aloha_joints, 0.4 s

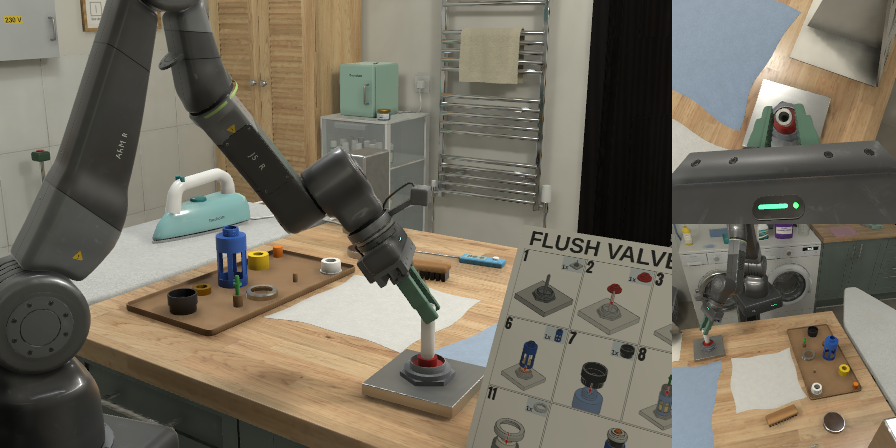R joints 37 32 110 -67 25 -78, 399 -399 982, 10 -57 -82, -98 -18 0, 26. Torso joints 472. Base. Camera -639 -662 1395, 90 35 -26, 36 -93 -1
[0.649, 0.561, 1.919, -1.172, 0.439, -1.363, 0.23, 0.472, 0.000, 0.000, 0.000]

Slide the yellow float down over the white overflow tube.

[0.648, 0.560, 1.919, -1.167, 0.440, -1.368, 0.58, 0.472, 0.000, 0.000, 0.000]
